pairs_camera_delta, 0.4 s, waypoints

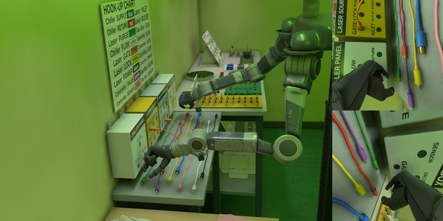R 119 -18 2007, 16 41 90, -98 -6 20, 10, tips 15 29 124, 15 64 125, 6 44 75, -10 40 66, -21 39 60. L -66 234 1349, -62 78 -6, 55 37 -75, 17, tips 15 -25 125, 15 -69 125, 6 -44 74, -10 -40 66, -21 -39 59. Base. Camera 730, -8 -94 -34

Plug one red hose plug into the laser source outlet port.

R: position x=+0 y=+0 z=+0 rotation rx=+0.0 ry=+0.0 rz=-0.1 grip=+1 thumb thumb_x=+0 thumb_y=+0 thumb_z=+0 index index_x=-1 index_y=+0 index_z=+0 middle middle_x=+1 middle_y=+0 middle_z=-1 ring ring_x=+0 ring_y=+1 ring_z=+0 little little_x=+1 little_y=+0 little_z=+0 | L: position x=+0 y=+0 z=+1 rotation rx=+0.2 ry=+0.1 rz=+0.0 grip=-1 thumb thumb_x=+0 thumb_y=+0 thumb_z=+0 index index_x=+0 index_y=+0 index_z=+0 middle middle_x=+0 middle_y=+1 middle_z=+0 ring ring_x=+0 ring_y=+0 ring_z=+0 little little_x=+0 little_y=+0 little_z=+0 | base forward=+1 left=+0 turn_left=+0.0
